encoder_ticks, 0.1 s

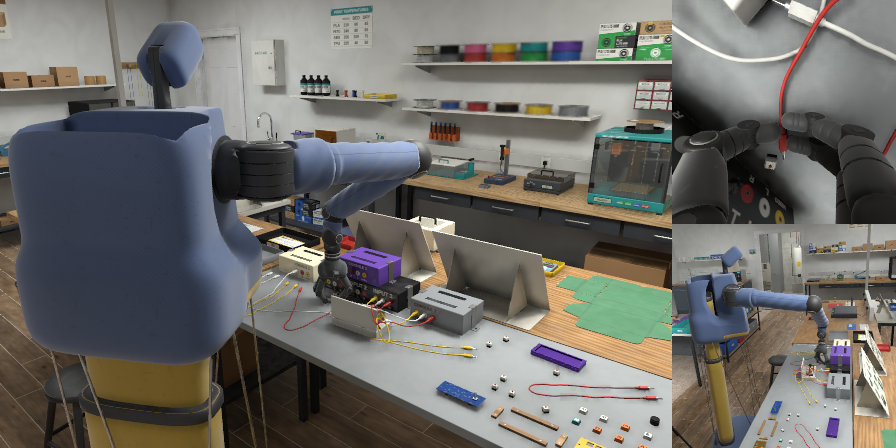R joints 87 37 -122 95 -56 -6 39, 736 -250 3, 0 0 -100, -32 95 0, 3, tips 0 -15 158, 15 6 160, -15 14 160. Torso joints 903. Base. Camera -1071 -642 890, 93 19 -30, 20 -98 -1
3035,2466,660,3134,1409,1981,2494,3,0,-15,158,15,6,160,-15,14,160,903,0,0,2048

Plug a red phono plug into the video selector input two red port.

3041,2468,662,3141,1403,1983,2499,0,0,-12,157,15,4,159,-15,11,159,903,0,0,2048
